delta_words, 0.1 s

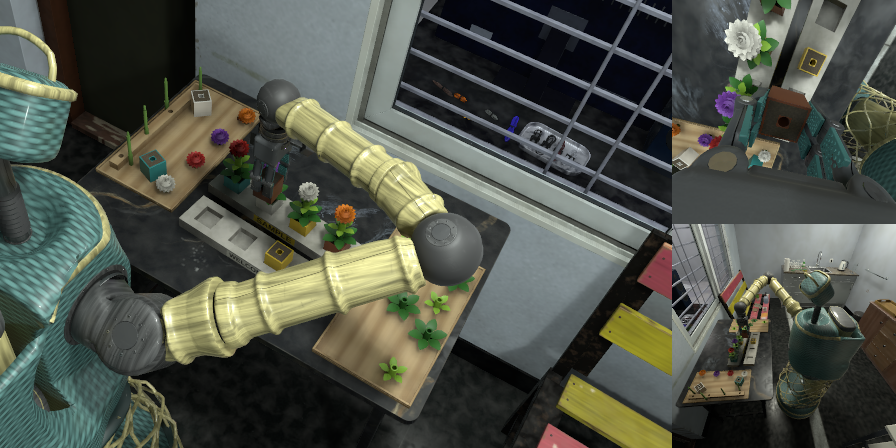R 29 1194 1068, -1 100 1, -48 0 -88, 48. Base. Camera 1428, 12 77 62, 99 -15 0

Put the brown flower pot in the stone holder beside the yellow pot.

R right 37 down 3 near 37 cw 1 close 10 B500500500
